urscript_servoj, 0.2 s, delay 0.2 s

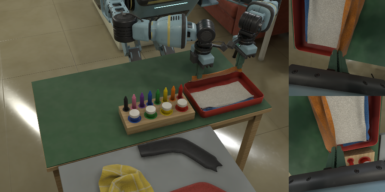R joints 133 14 -90 78 -83 93 -24, 569 -38 869, 0 0 -100, 100 -1 0, 2. L joints 127 31 -82 89 92 -99 -32, 569 157 870, -1 -1 -100, -100 0 1, 2. Torso joints 278. Base. Camera 1516 -652 1731, -69 27 -67, 36 93 1
servoj([2.3143, 0.2406, -1.5755, 1.3696, -1.4490, 1.6254, -0.4266]) # right
rq_move(250) # right
servoj([2.2156, 0.5471, -1.4280, 1.5551, 1.6081, -1.7294, -0.5616]) # left
rq_move(250) # left
set_torso([0.278])
set_base([0.000, 0.000, 0.0000])

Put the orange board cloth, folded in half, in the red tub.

servoj([2.2842, 0.1718, -1.5900, 1.1680, -1.4799, 1.6095, -0.5619]) # right
rq_move(251) # right
servoj([2.1934, 0.4725, -1.4380, 1.3661, 1.5604, -1.7045, -0.6807]) # left
rq_move(251) # left
